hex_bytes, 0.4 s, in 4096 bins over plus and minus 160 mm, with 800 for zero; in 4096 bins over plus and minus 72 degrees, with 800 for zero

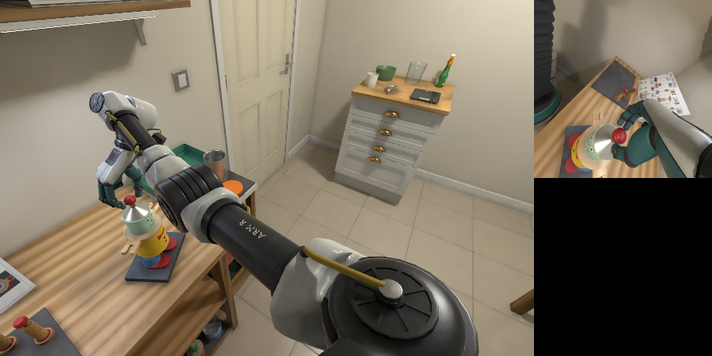R -364 450 452, 0 100 -1, -59 0 -81, 32, tips 15 23 124, 24 71 125, 6 71 125, -10 40 66, -22 39 60. Base. Head -51 39. Camera 1510, 1 64 77, 100 -1 0

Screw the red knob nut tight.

800800800800800800C3B7FF8438007F37D78018007BF800800800800800800800800800800800800
